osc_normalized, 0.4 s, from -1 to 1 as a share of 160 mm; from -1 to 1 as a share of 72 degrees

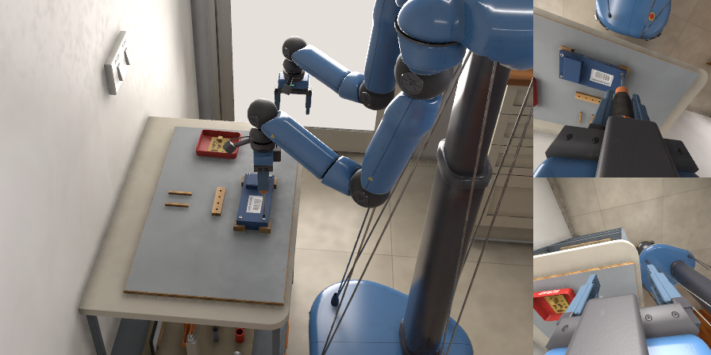R 312 -453 102, 0 0 -100, -100 8 0, 86. L 400 -4 194, 0 0 -100, -4 100 0, 33. Base. Camera 376 1392 1468, 1 -74 -67, -100 -1 0

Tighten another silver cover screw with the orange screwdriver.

[0.000, 0.000, 0.000, 0.000, 0.000, 0.000, -0.84, -0.004, 0.011, 0.001, -0.001, 0.000, 0.689, 1.00, 0.000, 0.000, 0.000]
